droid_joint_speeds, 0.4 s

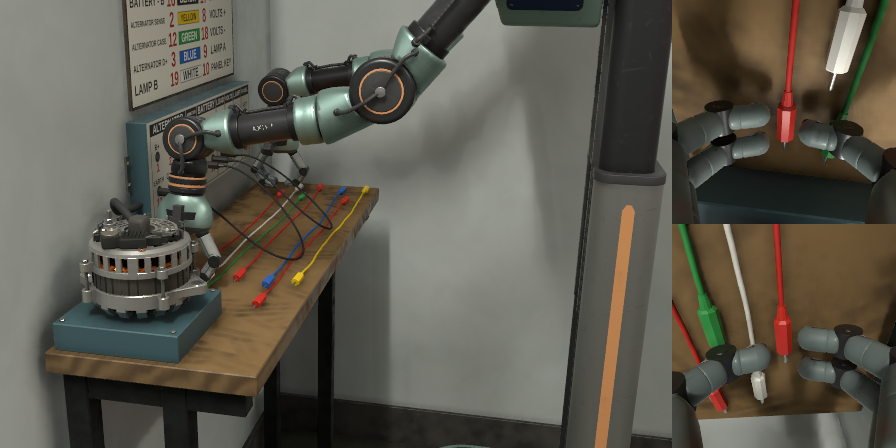R joints 35 2 45 -7 -79 0, 590 -291 24, 2 -15 -99, 100 0 2, 18, tips 0 -18 129, 12 17 131, -12 17 130. L joints 32 3 47 -6 -76 3, 588 304 13, 6 15 -99, -100 -5 -7, 19, tips 0 19 130, 12 -17 130, -12 -17 131. Torso joints 819. Base. Camera 82 1459 501, 20 -93 -30, -98 -22 1

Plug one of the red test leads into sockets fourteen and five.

[0.09, -0.01, -0.28, -0.02, 0.19, 0.03, 0.86, 0.000, 0.000, 0.000, 0.000, 0.000, 0.000, 0.000, 0.000, 0.000, 0.26, -0.01, -0.53, -0.02, 0.26, 0.03, 0.85, 0.000, 0.000, 0.000, 0.000, 0.000, 0.000, 0.000, 0.000, 0.000, 0.000, 0.000, 0.000, 0.000]
